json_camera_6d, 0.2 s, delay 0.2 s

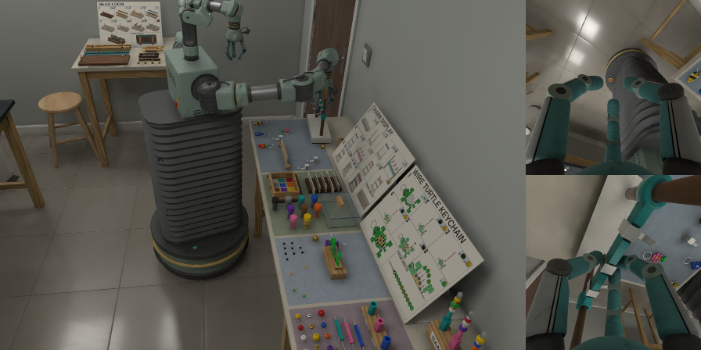R 269 -328 1977, -8 81 58, -100 -7 -5, 14, tips 0 -24 148, 9 6 148, -8 6 146. L -148 -626 2186, -3 80 60, 95 21 -23, 32, tips 0 24 146, 21 -12 147, -21 -12 147. Base. Camera 1867, 3 -79 -61
{"right": {"position": [0.269, -0.328, 1.977], "rotation": [0.000, 0.581, -0.814, -0.997, -0.067, -0.047], "gripper": 0.014, "thumb": [0.000, -0.024, 0.148], "index": [0.009, 0.006, 0.148], "middle": [-0.008, 0.006, 0.146]}, "left": {"position": [-0.148, -0.626, 2.186], "rotation": [0.309, -0.567, 0.764, 0.951, 0.210, -0.228], "gripper": 0.032, "thumb": [0.000, 0.024, 0.146], "index": [0.021, -0.012, 0.147], "middle": [-0.021, -0.012, 0.147]}, "base": [0.000, 0.000, 0.000]}

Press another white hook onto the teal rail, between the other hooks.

{"right": {"position": [0.270, -0.325, 1.978], "rotation": [0.000, 0.580, -0.814, -0.997, -0.068, -0.048], "gripper": 0.019, "thumb": [0.000, -0.029, 0.147], "index": [0.011, 0.006, 0.148], "middle": [-0.010, 0.007, 0.146]}, "left": {"position": [-0.148, -0.626, 2.186], "rotation": [0.309, -0.567, 0.764, 0.951, 0.211, -0.228], "gripper": 0.032, "thumb": [0.000, 0.024, 0.146], "index": [0.021, -0.012, 0.147], "middle": [-0.021, -0.012, 0.147]}, "base": [0.000, 0.000, 0.000]}
